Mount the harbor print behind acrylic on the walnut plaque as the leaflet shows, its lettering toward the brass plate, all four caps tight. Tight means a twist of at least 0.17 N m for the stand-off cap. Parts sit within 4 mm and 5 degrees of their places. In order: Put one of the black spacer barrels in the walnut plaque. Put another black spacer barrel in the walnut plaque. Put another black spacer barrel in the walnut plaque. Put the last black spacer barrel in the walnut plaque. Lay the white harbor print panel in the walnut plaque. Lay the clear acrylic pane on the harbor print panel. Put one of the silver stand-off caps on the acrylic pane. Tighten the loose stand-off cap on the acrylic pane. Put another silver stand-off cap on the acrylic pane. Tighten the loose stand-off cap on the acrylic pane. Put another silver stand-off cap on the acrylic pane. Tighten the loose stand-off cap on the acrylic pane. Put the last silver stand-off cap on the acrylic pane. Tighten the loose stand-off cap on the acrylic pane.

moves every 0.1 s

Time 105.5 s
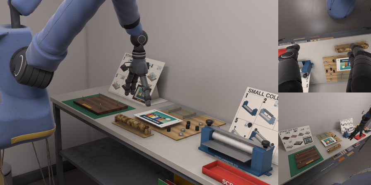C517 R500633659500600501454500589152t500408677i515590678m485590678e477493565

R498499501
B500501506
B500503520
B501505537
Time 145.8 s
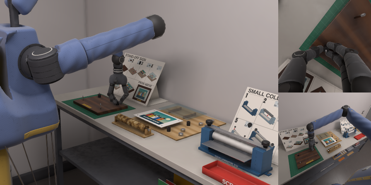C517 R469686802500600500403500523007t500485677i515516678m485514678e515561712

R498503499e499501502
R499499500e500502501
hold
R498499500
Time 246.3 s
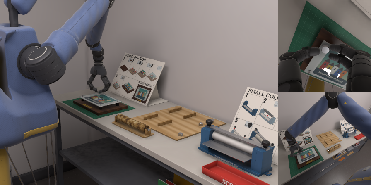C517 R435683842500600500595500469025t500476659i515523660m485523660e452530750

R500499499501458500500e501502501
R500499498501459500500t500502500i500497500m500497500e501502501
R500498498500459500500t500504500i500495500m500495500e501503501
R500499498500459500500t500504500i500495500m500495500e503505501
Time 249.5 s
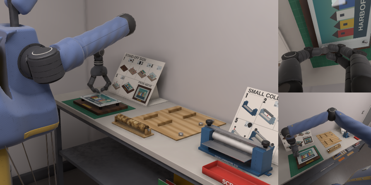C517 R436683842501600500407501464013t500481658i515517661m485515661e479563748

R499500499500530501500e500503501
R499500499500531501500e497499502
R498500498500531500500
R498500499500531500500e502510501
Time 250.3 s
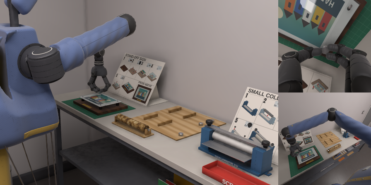C517 R436683842500600500413500549012t500481658i515516660m485515661e480564748

R499500499500519500500e497496501
R499499500500500500500e499502501
Re501507501
Ri500488493m500489494
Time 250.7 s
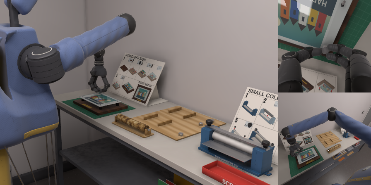C517 R436683842500600500418500557012t500481658i515516660m485515661e480563748

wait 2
Rt500512493i500488494
Rt500506497i500494497m500495497
R499499500500500500500t500499500i500501500m500501500
Rt500498500i500502500m500502500
Rt500497500i500503500m500503500
R499498500t500495500i500505500m500505500
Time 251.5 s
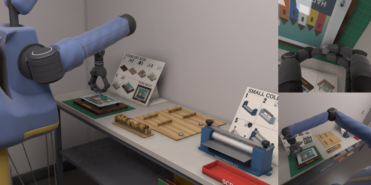C517 R436683842500600500418500558015t500480658i515518660m485517661e480564748

Rt500491502i500507500m500509500
R500498499t500491502m500507500
Rt500491502
Rt500491502
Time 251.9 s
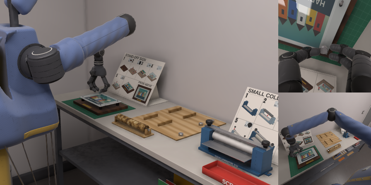C517 R435683843500600500418500558026t500476658i515524660m485524661e480564748

Rt500491502
R500498498500501500500t500499500m500500499
R499498499500507500500t500504499
R499498499500514500500t500505499
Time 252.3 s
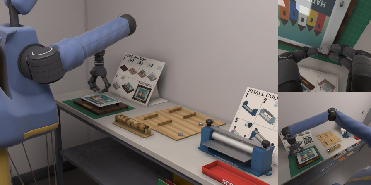C517 R436683842500600500421500561032t500470659i515525661m485525660e480564747

R499498499500518499500e497499502
R498498500500518499500e494493502
R498498500500511500500t500501500
R499499499
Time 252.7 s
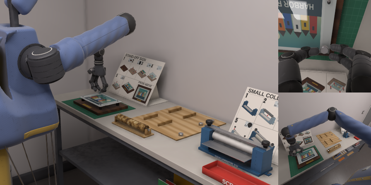C517 R436682842500600500437500577029t500473659i515525661m485525660e479563748

hold
hold
R500489499
R504478496e502486495
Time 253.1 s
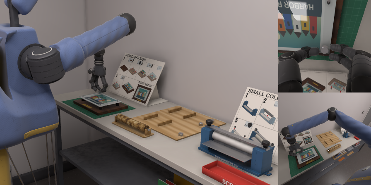C517 R436681842500600500437500577028t500474659i515525661m485525660e480562747

R517475486e514482485
R532479474500498500500e527484475
R545490465500495500500e537490467
R550498462500493500500e539494464
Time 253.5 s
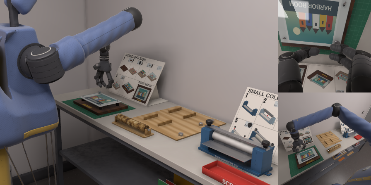C517 R448673833500600500434500575028t500474659i515525661m485525660e490554737

R552502461499491500500e538496462
R551502462499490500500e535496462
R549502462499490500500e533496461
R549502462499490500500e530496461
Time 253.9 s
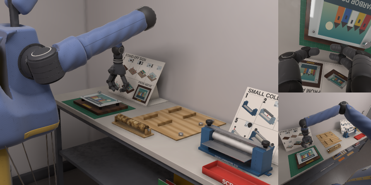C517 R471675816500600500424500565028t500474659i515525661m485525660e506552719

R550502462499490500500e528497461
R550502462499490500500e526496460
R551502461500489500500e524496460
R550503462500489500500e522497460
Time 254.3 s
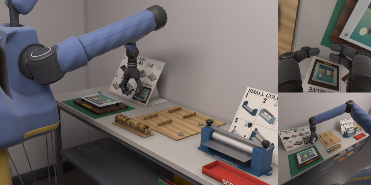C517 R493676800500600500415500553028t500474659i515525661m485525660e518549701

R550502462500490500500e520498461
R550502462499490499500e518499462
R549502462499490499500e516500463
R549502462500490500500e515501463
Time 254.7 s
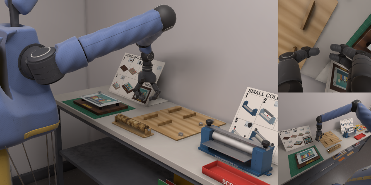C517 R515678784500600500408500539028t500474659i515525661m485525660e526548684

R550501462500490500500e513499463
R551502462500490499500e515508462
R550502462500490499500e517518461
R550503462500490500500e514515465
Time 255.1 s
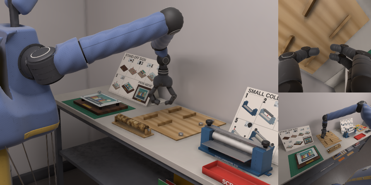C517 R537679768500600500403500525028t500474659i515525661m485525660e532550666

R550502462500490500500
R550501463500490499500e510514469
R549502462499490499500e510518470
R550502462499490499500e507513474
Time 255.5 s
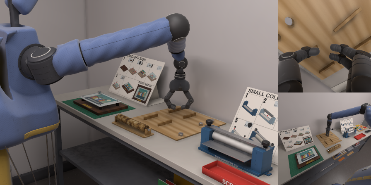C517 R559681752499600500400499510028t500474659i515525661m485525660e537555651

R550502463500490499500e504506478
R547502464500490499500e506516478
R541501469500492499500e506518482
R533503473499494499500
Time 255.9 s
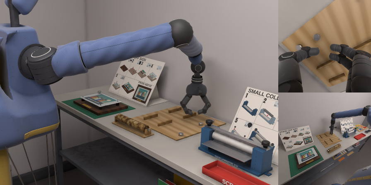C517 R579682736499600500400499496028t500474659i515525661m485525660e539559640

R522504483
R512505491
R505503496
hold
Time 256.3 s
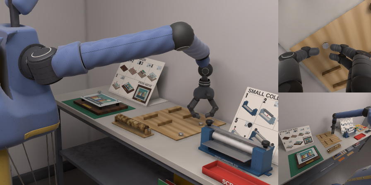C517 R586684731500600500400500493028t500474659i515525661m485525660e539561639

hold
hold
hold
hold
R497497501
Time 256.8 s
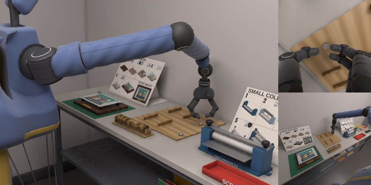C517 R587685731500600500400500493028t500474659i515525661m485525660e539561639

hold
hold
hold
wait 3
R498508500
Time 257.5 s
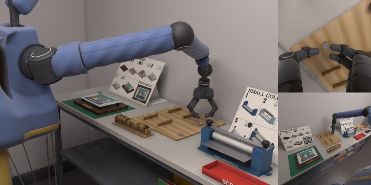C517 R586684731500600500400500493028t500474659i515525661m485525660e539561639

R497518500
R497522500
R498517500
R498509500e503515501
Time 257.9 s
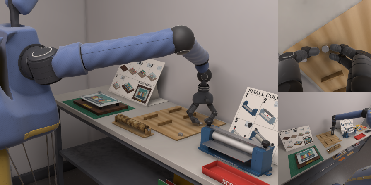C517 R586693731500600499400500493028t500474659i515525661m485525660e540565640

Re502510500
hold
Rt500504500i500495499m500496500
Rt500505500m500495500
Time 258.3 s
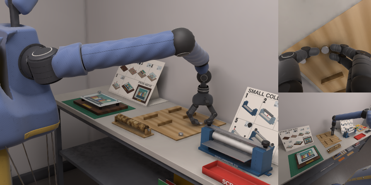C517 R586693731500600500400500493027t500475659i515524660m485524660e541567639

Ri500495500
Rt500503500i500495500m500495500
R499498500t500503500i500495500m500495500
Rt500503500i500495500m500495500
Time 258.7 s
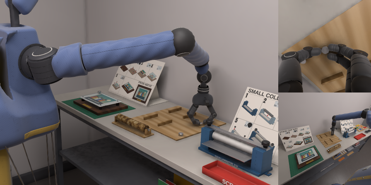C517 R586693731500600500400500493016t500480659i515517660m485518660e541567639

Rt500503500i500495500m500495500
Rt500499500i500500499m500495500
Rt500500499i500499499m500500499
Rt500503498i500498498m500499499
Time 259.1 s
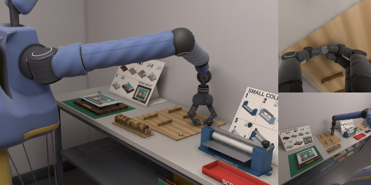C517 R586693731500600500400500493013t500480659i515516660m485514660e541567639

Rm500500499
Rt500502499
Rt500502499i500497499m500499499
Rt500503499
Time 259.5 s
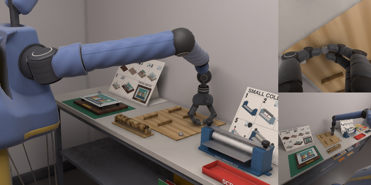C517 R586693731500600500400500493013t500480658i515517660m485515660e541567639

Rm500498499
R498497500i500496499
R498489500t500504498m500497499
R496480501500499500500i500495498
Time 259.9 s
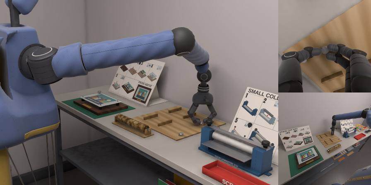C517 R586691731500600500400500493012t500481659i515516661m485514660e540566639

R486472508500494500500
R473471515500487500500
R460478523500475500500e495482511
R452487528500464500500
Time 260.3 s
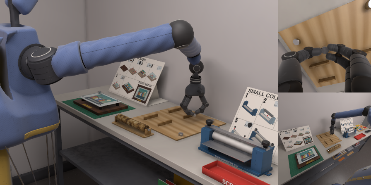C517 R573681739501600500406501466012t500481659i515516661m485514660e539559640

R448493529500459500500t500505498i500494498
R448495529500457501500i500494497m500496498
R448495529500456501500e493486527
R448494528500456501500e493487528
